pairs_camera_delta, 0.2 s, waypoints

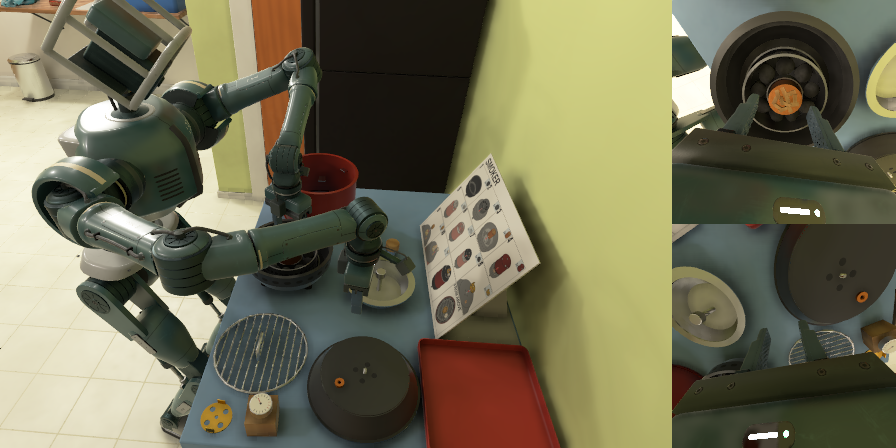R 47 154 858, -2 78 62, -24 60 -76, 40. L -117 19 1060, -2 78 63, 79 40 -46, 68. Base. Camera 803, 2 -78 -62

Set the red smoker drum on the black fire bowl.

R: position x=+0 y=+0 z=+0 | L: position x=+9 y=-48 z=+5 rotation rx=+0.0 ry=+4.8 rz=+4.4 | base forward=+0 left=+0 turn_left=+0.0
